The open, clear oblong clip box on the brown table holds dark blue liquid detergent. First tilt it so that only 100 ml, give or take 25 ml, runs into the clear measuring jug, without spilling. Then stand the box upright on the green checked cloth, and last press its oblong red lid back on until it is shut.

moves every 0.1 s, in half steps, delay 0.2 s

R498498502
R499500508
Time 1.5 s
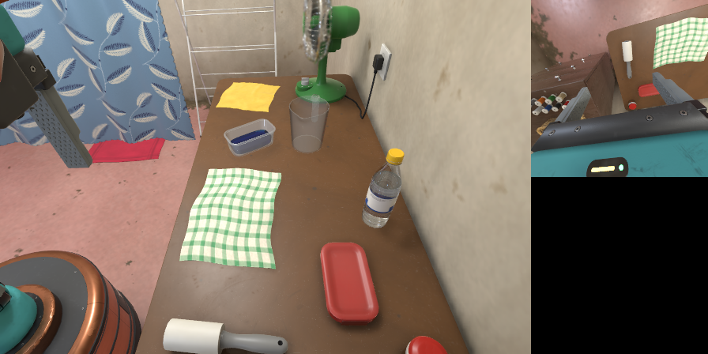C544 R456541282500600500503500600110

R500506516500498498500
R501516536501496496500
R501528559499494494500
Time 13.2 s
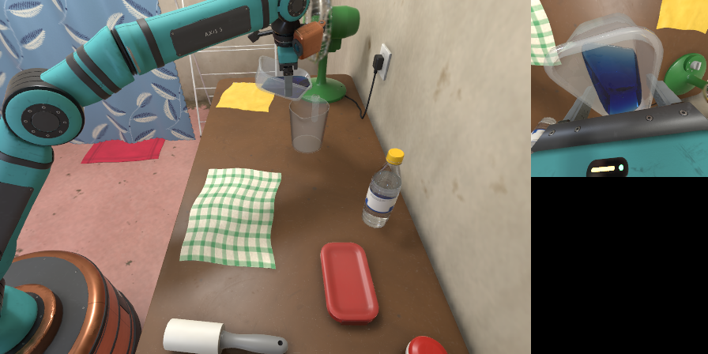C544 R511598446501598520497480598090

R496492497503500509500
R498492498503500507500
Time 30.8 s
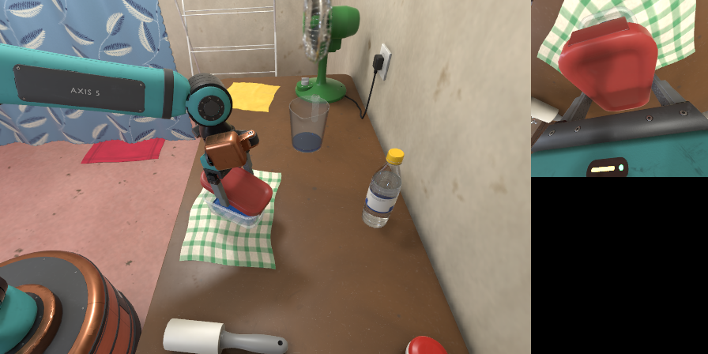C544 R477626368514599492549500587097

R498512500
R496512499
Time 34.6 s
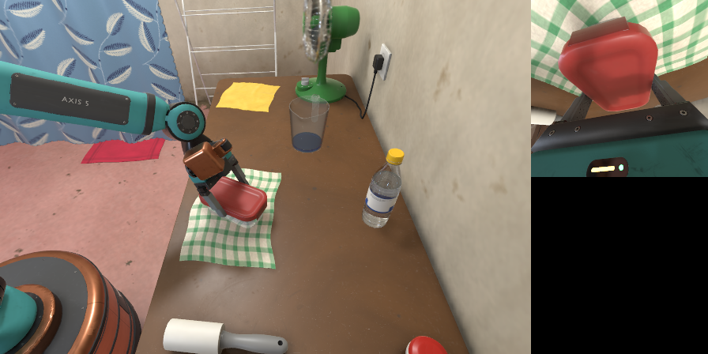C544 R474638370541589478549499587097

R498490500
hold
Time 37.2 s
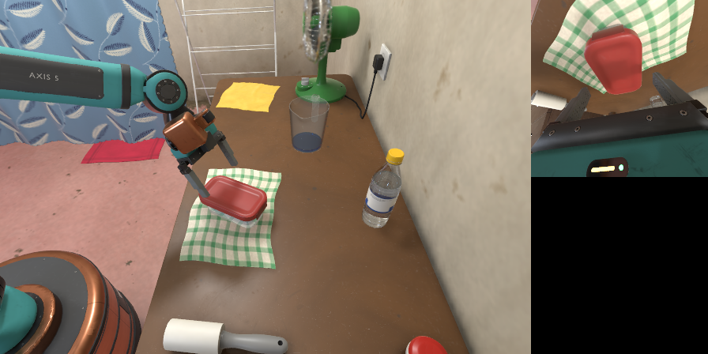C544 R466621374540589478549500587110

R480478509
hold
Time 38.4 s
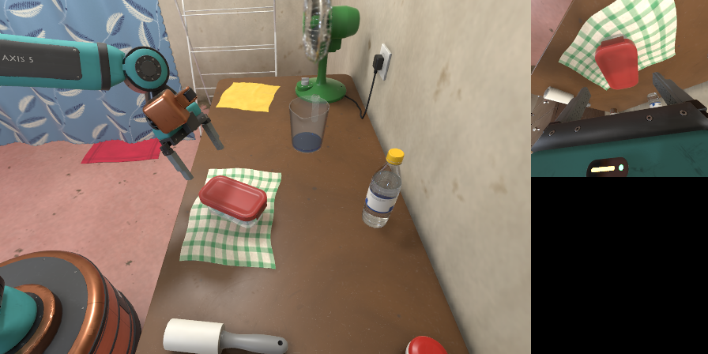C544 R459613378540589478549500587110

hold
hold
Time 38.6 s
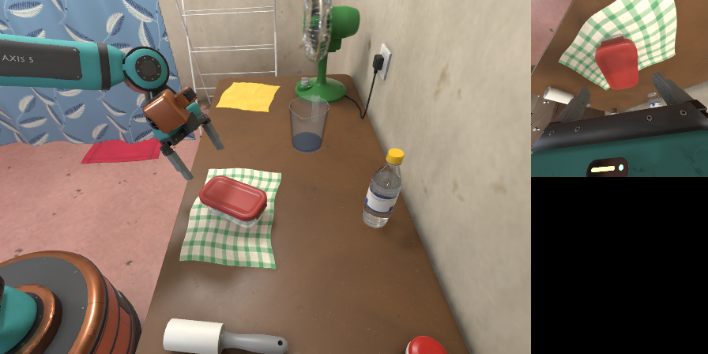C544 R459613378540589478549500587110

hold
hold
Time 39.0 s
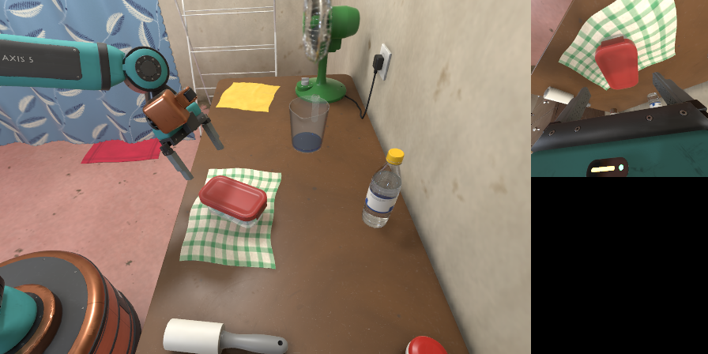C544 R459613378540589478549500587110

done
